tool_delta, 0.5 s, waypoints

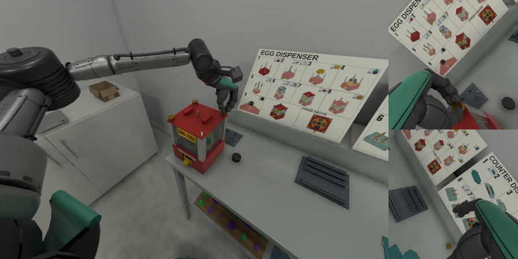R 570 221 97, -1 100 0, 16 1 99, 96, tips 15 -12 123, 24 106 124, 6 106 126, -10 41 66, -22 39 60. L 99 279 432, 0 100 2, -78 1 -63, 10, tips 17 -35 123, 23 -58 123, 6 -62 124, -10 -42 57, -22 -42 52. Base. Head 25 34. Camera 1309, -3 65 76, 100 5 0

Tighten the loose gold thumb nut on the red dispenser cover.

R500501501500500500499t500500500i500500500m500500500r500500499l500500500 L500498503501500613490t500492497i500500500m500504498r500499499l500500500 B500500500 E499500
